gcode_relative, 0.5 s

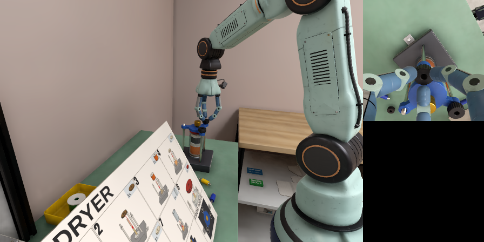R 311 -233 184, 0 0 -100, -41 91 0, 20, tips 0 -18 147, 15 9 147, -15 9 147. Base. Camera 203 543 448, 24 -91 -35, -96 -27 3

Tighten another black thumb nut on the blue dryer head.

G91 G1 X0.4 Y0.1 Z-5.7 A0.0 B0.0 C-22.9 S20.0
